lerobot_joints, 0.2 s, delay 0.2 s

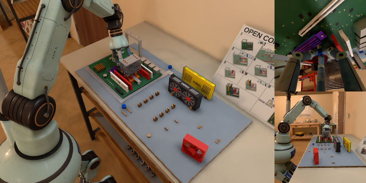R joints -27 29 93 -26 74 109, 414 122 56, -16 -47 -87, 39 -84 38, 11, tips 0 -15 146, 15 5 147, -6 7 144. Torso joints 208. Base. Camera -37 -581 726, 42 56 -71, 78 -63 -4
{"j1.pos": -27.0, "j2.pos": 29.2, "j3.pos": 92.8, "j4.pos": -25.9, "j5.pos": 73.6, "j6.pos": 109.2, "grip.pos": 8, "thumb_x.pos": 0.0, "thumb_y.pos": -15.0, "thumb_z.pos": 146.0, "index_x.pos": 15.0, "index_y.pos": 5.5, "index_z.pos": 146.7, "middle_x.pos": -6.2, "middle_y.pos": 6.9, "middle_z.pos": 143.8, "t1.pos": 208.4, "forward.pos": 0.0, "left.pos": 0.0, "turn_left.pos": 0.0}

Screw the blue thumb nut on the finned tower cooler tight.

{"j1.pos": -28.2, "j2.pos": 27.8, "j3.pos": 94.5, "j4.pos": -28.1, "j5.pos": 71.9, "j6.pos": 92.5, "grip.pos": 13, "thumb_x.pos": 0.0, "thumb_y.pos": -18.7, "thumb_z.pos": 146.2, "index_x.pos": 18.4, "index_y.pos": 7.0, "index_z.pos": 147.1, "middle_x.pos": -9.4, "middle_y.pos": 8.8, "middle_z.pos": 143.9, "t1.pos": 208.4, "forward.pos": -0.1, "left.pos": -0.2, "turn_left.pos": 0.0}
